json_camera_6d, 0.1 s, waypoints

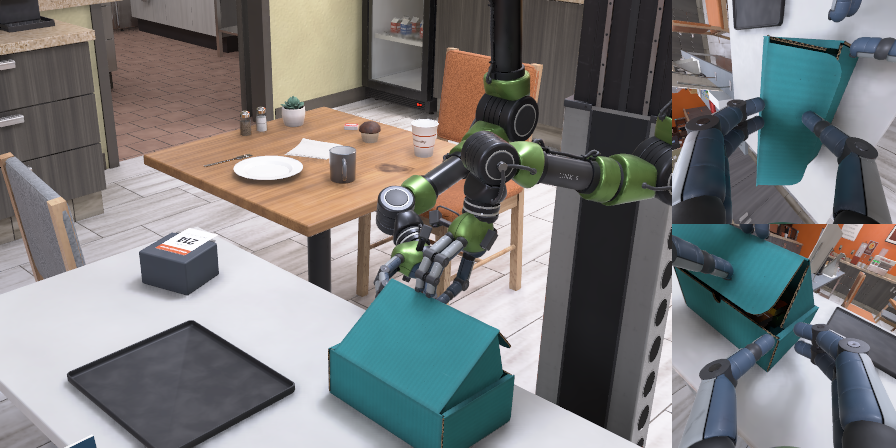R 111 136 1488, -31 59 -75, -91 -41 5, 21, tips 0 -20 145, 12 19 146, -12 19 147. L 161 112 1385, -53 83 -15, 49 44 75, 41, tips 0 29 146, 12 -29 146, -12 -29 146. Base. Camera 825, -1 -92 -40
{"right": {"position": [0.111, 0.136, 1.488], "rotation": [0.277, -0.693, -0.665, -0.911, -0.410, 0.048], "gripper": 0.021, "thumb": [0.000, -0.020, 0.145], "index": [0.012, 0.019, 0.146], "middle": [-0.012, 0.019, 0.147]}, "left": {"position": [0.161, 0.112, 1.385], "rotation": [-0.692, -0.330, 0.642, 0.486, 0.444, 0.753], "gripper": 0.041, "thumb": [0.000, 0.029, 0.146], "index": [0.012, -0.029, 0.146], "middle": [-0.012, -0.029, 0.146]}, "base": [0.000, 0.000, 0.000]}

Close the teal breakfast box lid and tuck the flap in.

{"right": {"position": [0.109, 0.137, 1.486], "rotation": [0.269, -0.695, -0.667, -0.913, -0.404, 0.053], "gripper": 0.023, "thumb": [0.000, -0.021, 0.146], "index": [0.012, 0.019, 0.146], "middle": [-0.012, 0.018, 0.146]}, "left": {"position": [0.166, 0.141, 1.404], "rotation": [-0.691, -0.332, 0.642, 0.459, 0.485, 0.744], "gripper": 0.042, "thumb": [0.000, 0.031, 0.146], "index": [0.012, -0.029, 0.146], "middle": [-0.012, -0.028, 0.146]}, "base": [0.000, 0.000, 0.000]}
